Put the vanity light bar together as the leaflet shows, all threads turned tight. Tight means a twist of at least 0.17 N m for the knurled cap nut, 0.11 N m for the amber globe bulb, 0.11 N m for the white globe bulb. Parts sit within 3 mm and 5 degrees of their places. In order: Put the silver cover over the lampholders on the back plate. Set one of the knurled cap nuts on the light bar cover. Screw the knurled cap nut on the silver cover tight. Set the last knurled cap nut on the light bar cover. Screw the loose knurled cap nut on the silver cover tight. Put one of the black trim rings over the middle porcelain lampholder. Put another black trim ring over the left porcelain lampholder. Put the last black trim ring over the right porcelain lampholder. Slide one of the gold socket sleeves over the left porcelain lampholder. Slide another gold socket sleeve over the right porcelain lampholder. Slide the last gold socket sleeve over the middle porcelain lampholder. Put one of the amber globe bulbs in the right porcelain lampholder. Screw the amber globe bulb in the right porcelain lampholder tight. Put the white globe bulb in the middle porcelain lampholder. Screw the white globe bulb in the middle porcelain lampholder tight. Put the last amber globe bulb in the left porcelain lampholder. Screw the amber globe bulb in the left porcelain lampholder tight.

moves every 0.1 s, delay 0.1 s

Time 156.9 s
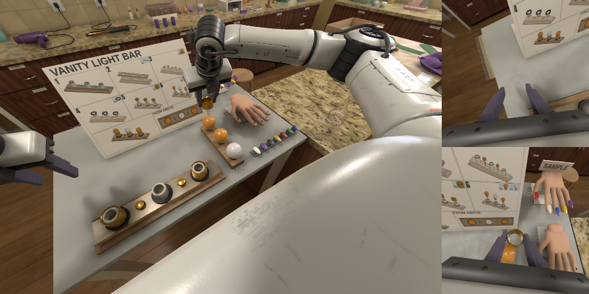C552 R486590372487590542591494541044e569535334 L400589297477594525592513536057e376538217 E468552

R486495462495482500500
R486495461496482500500
R486495461497483501500
R486496461497482502500
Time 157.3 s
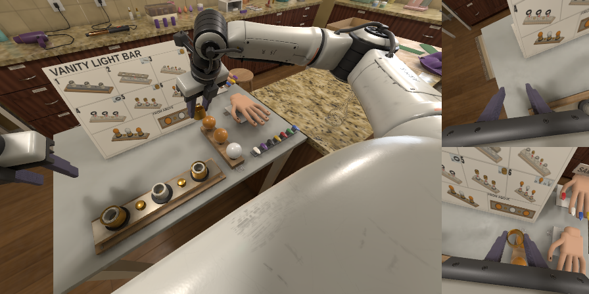C552 R479588355477592532577497564044e570535334 L400589297477594525592513536057e376538217 E468552

R486495462497482502500e501498499
R486494462497482503500e500498500
R486495461498482503500e498498500
R486495461499483504500
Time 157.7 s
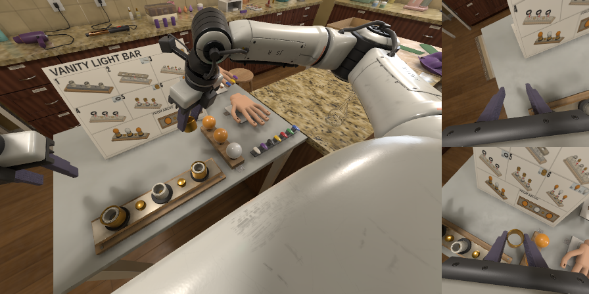C552 R473586338466592521556502583044e570535334 L400589297477594525592513536057e376538217 E468552

R486495462499483504500
R486495462499482504500
R486495462500482505500
R486496461501483506500
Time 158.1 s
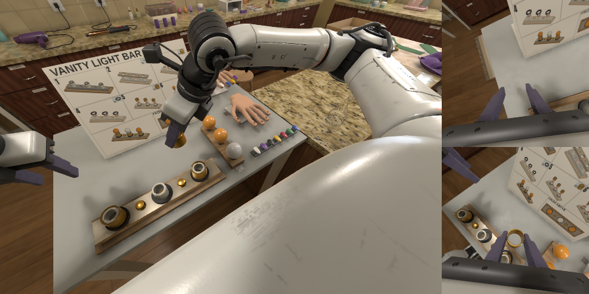C552 R467583321456589510532505595044e568535335 L400589297477594525592513536057e376538217 E468552

R486498461501484507500
R486501461501483507500
R486506463502483507500
R487511466502484507500
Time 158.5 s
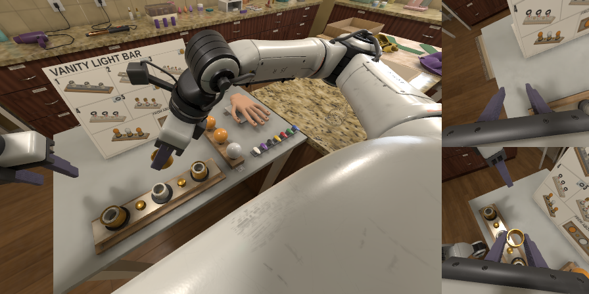C552 R461583304446584499506505600044e565538335 L400589297477594525592513536057e376538217 E468552

R490517473502486507500
R494521482502488507500e503515497
R497518491502491505500
R499513496501494503500
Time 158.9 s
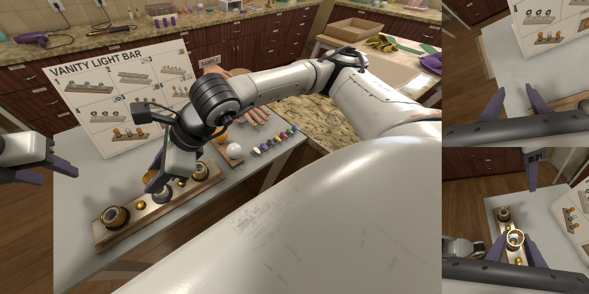C552 R457591294439579491486501599044e564544335 L400589297477594525592513536057e376538217 E468552

R500507499
hold
hold
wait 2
R499505500501500500500
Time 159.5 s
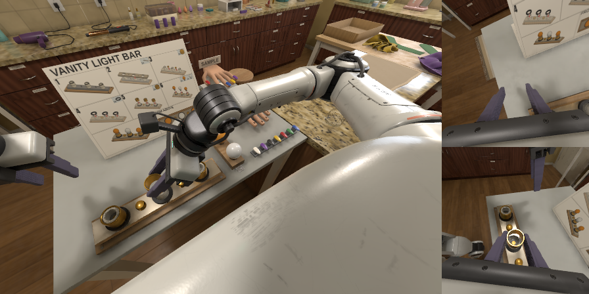C552 R457594293438578489482500598044e565547334 L400589297477594525592513536057e376538217 E468552

R499511500
R500513500
R500513500
R500513500
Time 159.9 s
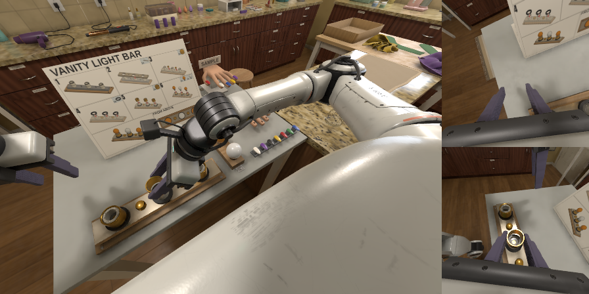C552 R456597293438578489482499598044e565549334 L400589297477594525592513536057e376538217 E468552

R500513500
R500511500
R500509500
R500505500
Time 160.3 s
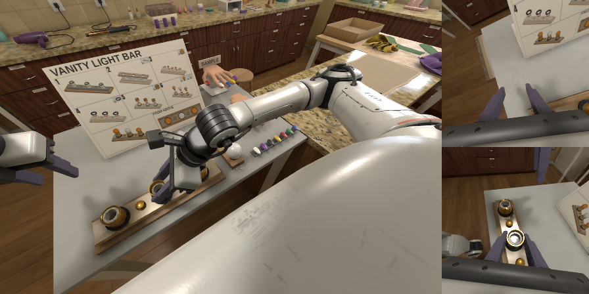C552 R456603293438578489482499598044e566552333 L400589297477594525592513536057e376538217 E468552

hold
hold
R500500500500500500513
hold
hold
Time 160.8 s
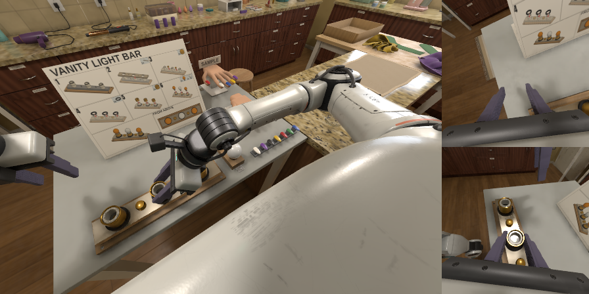C552 R456604293438578489482499598044e566553333 L400589297477594525592513536057e376538217 E468552

hold
hold
hold
R500490500
R501478502500501499500
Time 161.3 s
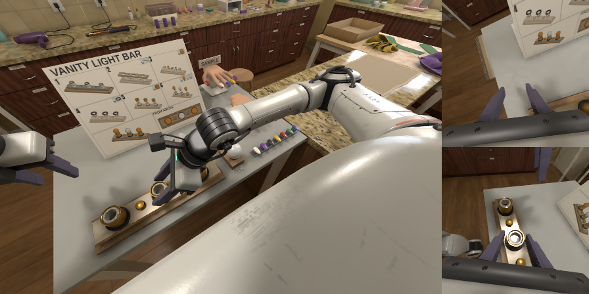C552 R456604293438578489482499598057e566553333 L400589297477594525592513536057e376538217 E468552

R506471514499503494500e499474505
R512470526498505489500
R518475538498506487500
R522484545498506487519
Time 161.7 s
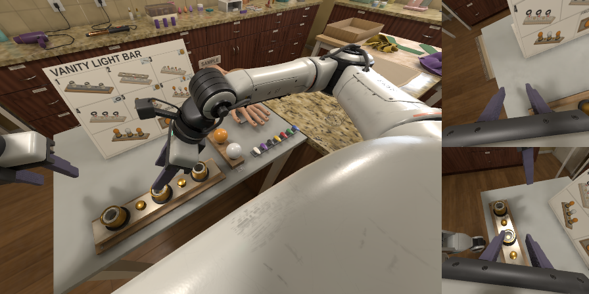C552 R459593299445583491486502599057e565543335 L400589297477594525592513536057e376538217 E468552

R523490548499507487500
R523493549499507486500
R523494549499507486500
R523495550500507486500
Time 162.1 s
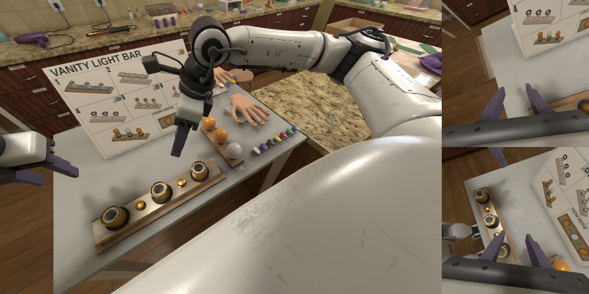C552 R470587323464593493499507600061e569536335 L400589297477594525592513536057e376538217 E468552

R523496550501508486500
R523497550501508486500e491486501
R524499551502508486500e489487501
R523502549503508487500
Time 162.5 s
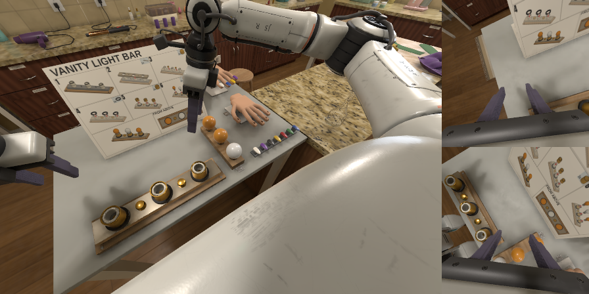C552 R481585345483599496512506599076e566531335 L400589297477594525592513536057e376538217 E468552

R519510541503507488500
R515517531502506490500
R508519517502504494500
R503516506
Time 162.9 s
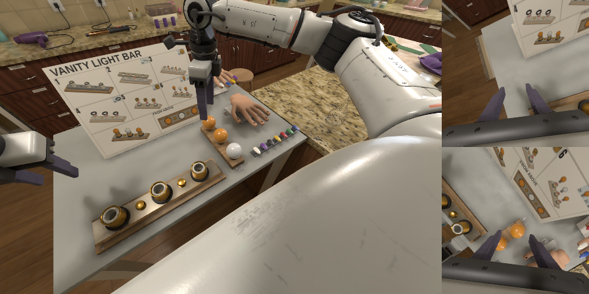C552 R489590361499600499522501598076e560530336 L400589297477594525592513536057e376538217 E468552

R500509501
hold
hold
R500500500
hold
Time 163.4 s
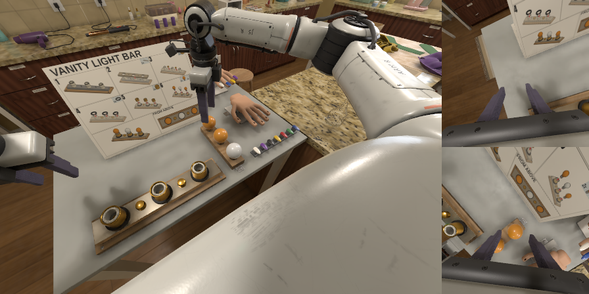C552 R489593361500600500522500597076e560532336 L400589297477594525592513536057e376538217 E468552

hold
R500507500
R500514500
R500521500
R500525500
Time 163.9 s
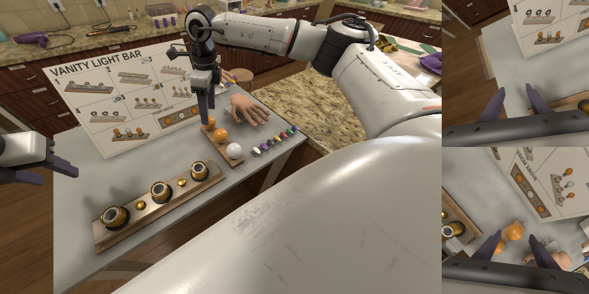C552 R489596361500600500522500598076e560533336 L400589297477594525592513536057e376538217 E468552

R500523500500499500500
R500518500
R500512500500500500500
R500509500
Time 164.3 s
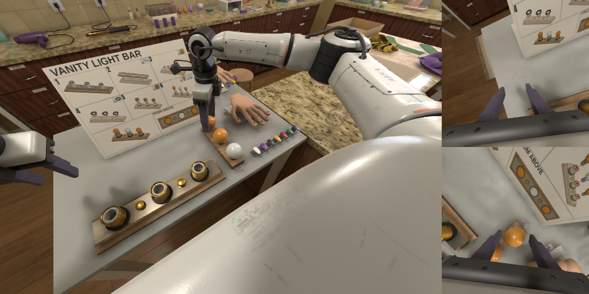C552 R489605361500600500521500598076e560537336 L400589297477594525592513536057e376538217 E468552

hold
hold
R500500500500500500470
hold
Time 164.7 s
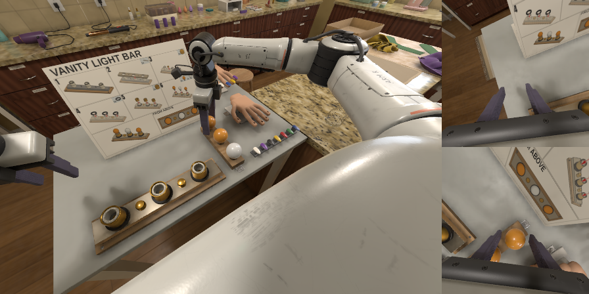C552 R489608361500600500522500598076e560538336 L400589297477594525592513536057e376538217 E468552

hold
hold
hold
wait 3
R500495500
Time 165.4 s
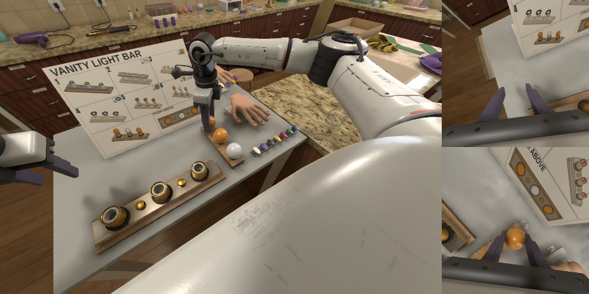C552 R489608361500600500522500598051e560538336 L400589297477594525592513536057e376538217 E468552

R500489500
R499484500
R500481499500499500500
R500473496500496500500
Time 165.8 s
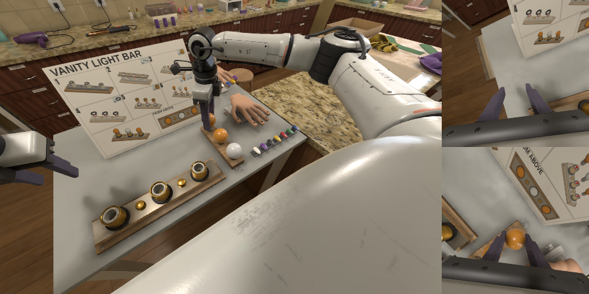C552 R489604361500600500522500598051e560536336 L400589297477594525592513536057e376538217 E468552

R499466491500492500500
R498466479500489500500
R497471467499487500500
R496479458499486499500
